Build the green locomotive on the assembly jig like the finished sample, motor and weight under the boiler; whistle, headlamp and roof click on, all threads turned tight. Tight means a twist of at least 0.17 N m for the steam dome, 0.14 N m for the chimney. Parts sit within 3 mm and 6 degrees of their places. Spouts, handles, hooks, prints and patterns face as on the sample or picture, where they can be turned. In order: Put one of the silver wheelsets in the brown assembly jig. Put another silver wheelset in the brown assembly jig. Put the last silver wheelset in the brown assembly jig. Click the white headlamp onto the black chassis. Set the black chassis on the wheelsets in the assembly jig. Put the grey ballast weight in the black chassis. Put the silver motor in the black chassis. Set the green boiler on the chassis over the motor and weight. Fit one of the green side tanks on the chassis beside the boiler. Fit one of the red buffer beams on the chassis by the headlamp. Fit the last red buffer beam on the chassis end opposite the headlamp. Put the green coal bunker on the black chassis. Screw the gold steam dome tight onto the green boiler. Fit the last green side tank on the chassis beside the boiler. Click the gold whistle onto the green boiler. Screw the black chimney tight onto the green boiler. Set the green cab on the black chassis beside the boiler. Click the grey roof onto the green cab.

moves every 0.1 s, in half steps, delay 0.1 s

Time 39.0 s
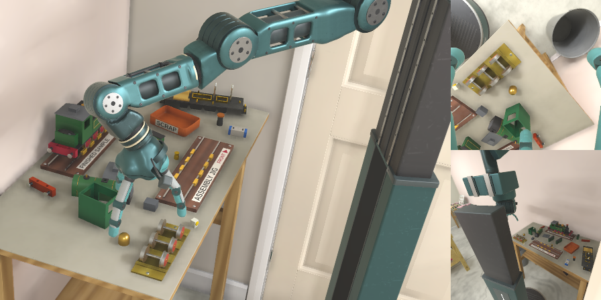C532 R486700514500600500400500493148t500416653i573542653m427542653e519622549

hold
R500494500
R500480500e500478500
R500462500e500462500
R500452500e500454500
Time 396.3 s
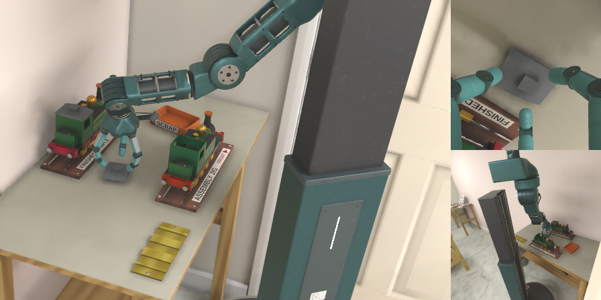C532 R462741616500600500493500400063t500460653i534519653m466520653e522665615

R498522501t500509500i492496500m508495500
R500522500t500513500i489494500m511494500
R500516500t500513500i489494500m511494500
Rt500513500i489494500m511493500
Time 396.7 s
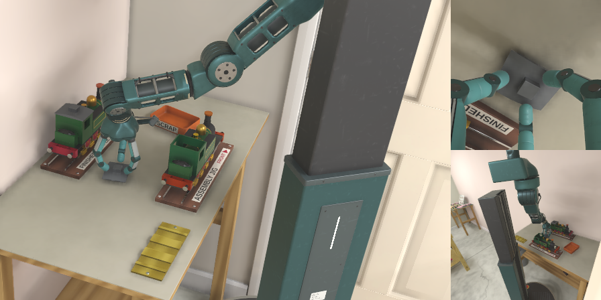C532 R462745616500600500493500400039t500473653i524514653m475514653e520663615

Rt500513500i489494500m511493500
Rt500512499i488493499m512493499
Rt500507499i494496499m501499499
Rt500504498i495497497m506496497
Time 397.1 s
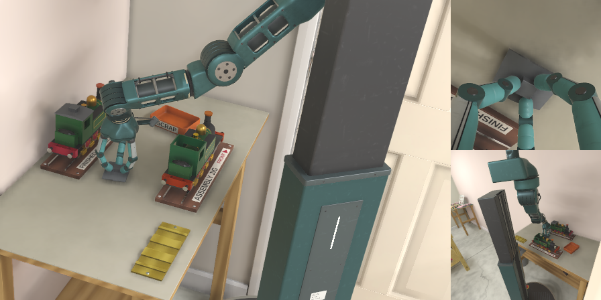C532 R462745616500600500493500400022t500484654i517510654m482510654e520663615

Rt500508495i489494493m512493493
Rt500513493i483490490m519489490
Rt500514493i482490490m519489490
Rt500513494
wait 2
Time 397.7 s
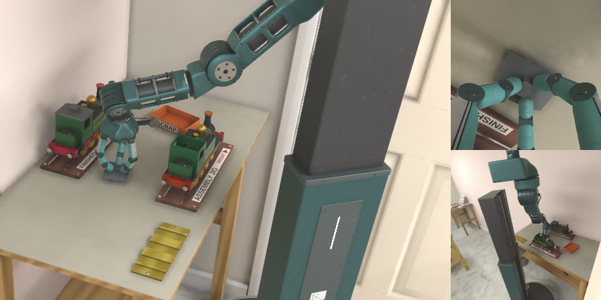C532 R462745616500600500493500400019t500485652i516510652m483510652e520663615

R504494499500496497500
R509484498502490496500
R516474492503480495500
R529464484504470492500
R538448477502464490500
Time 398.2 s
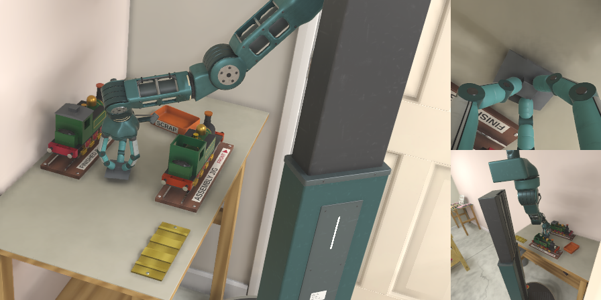C532 R464742615503600501503501400019t500485652i516509652m483510653e526668614

R546432470501460489500
R551420468496460493500
R556410467493460495500
R558406470489456499500
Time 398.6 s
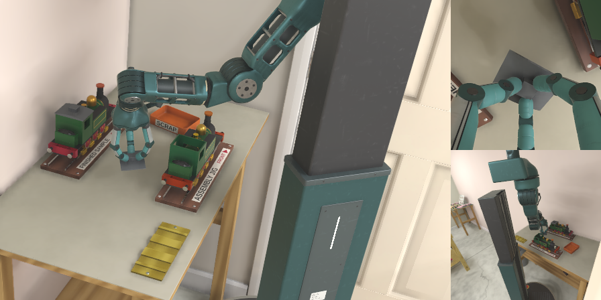C532 R474727609508600502530500405019t500485652i516509652m483510653e537675615

R562406475487452500500
R570416484487446506500
R577432493488440507500
R577460509491436508500
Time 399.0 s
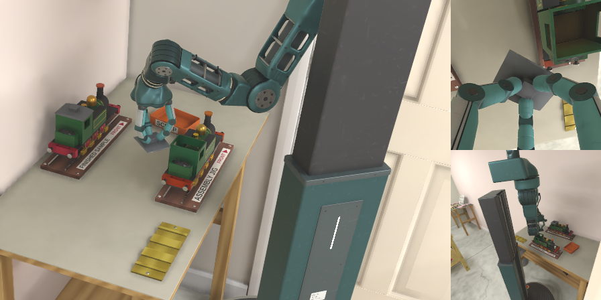C532 R487709604505600496562494422019t500485652i516509652m483510653e550681618

R572484521498438507500
R561502527501446507500
R550510523502454506500
R538516521504462505500
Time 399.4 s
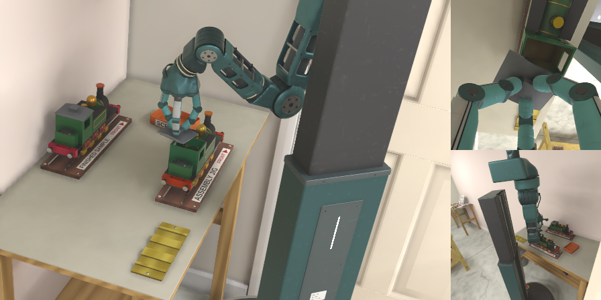C532 R501706609502600496588497453019t500485652i516509652m483510653e567685625

R527518514504470505500
R515518509503482503500
R505518503500492500500
R501514502
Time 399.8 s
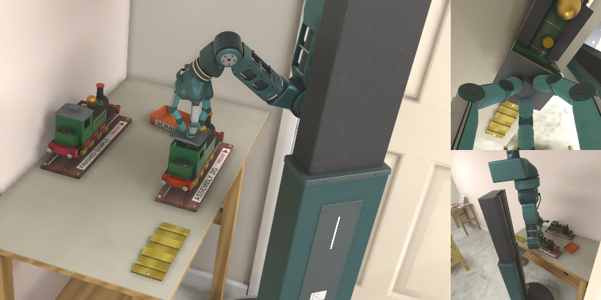C532 R506709611499600498596500471019t500485652i516509652m483510653e575686629

R500506500500500500500
Ri482491491m518491491
Ri482491491m519491491
Ri482491491m519491491
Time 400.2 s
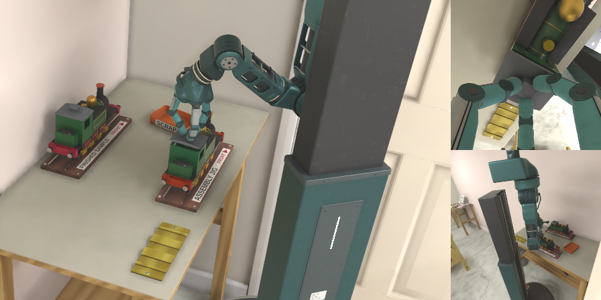C532 R506711611500600498596500471019t500485652i516509652m483510653e575686629

R500504500502500499500i482491491m519491490
R500510500502500496500i482491491m518491490
R500512500i482491491m518491490
R500512500i482491490m519491490
